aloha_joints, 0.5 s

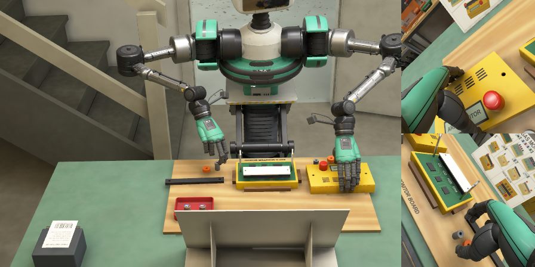R joints 103 68 -100 124 69 -51 34, 479 -162 70, 1 1 -100, 87 50 2, 56, tips 15 11 124, 24 82 126, 6 83 126, -10 41 66, -21 39 60. L joints 113 59 -117 107 59 -52 64, 564 237 35, 0 0 -100, -100 -2 0, 96, tips 15 22 118, 21 -111 121, 4 -109 123, -13 -109 120, -28 -103 103. Torso joints 232. Base. Camera 2077 -63 1151, -85 -8 -53, -6 100 -6
[1.966, 1.025, -2.049, 1.875, 1.022, -0.914, 1.116, 1.00, 0.015, 0.022, 0.118, 0.021, -0.111, 0.121, 0.004, -0.109, 0.123, -0.013, -0.109, 0.120, -0.028, -0.103, 0.103, 1.795, 1.193, -1.747, 2.161, 1.198, -0.887, 0.587, 0.59, 0.015, 0.011, 0.124, 0.024, 0.082, 0.126, 0.006, 0.083, 0.126, -0.010, 0.041, 0.066, -0.021, 0.039, 0.060, 0.232, 0.000, 0.000, 0.000]

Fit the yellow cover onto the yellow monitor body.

[1.977, 1.023, -2.067, 1.881, 1.009, -0.910, 1.134, 1.00, 0.012, 0.013, 0.121, 0.021, -0.097, 0.125, 0.004, -0.099, 0.125, -0.012, -0.102, 0.122, -0.028, -0.103, 0.103, 1.786, 1.191, -1.755, 2.159, 1.181, -0.875, 0.595, 0.55, 0.015, 0.014, 0.124, 0.024, 0.080, 0.126, 0.006, 0.080, 0.126, -0.010, 0.041, 0.066, -0.021, 0.039, 0.059, 0.233, 0.000, 0.000, 0.000]
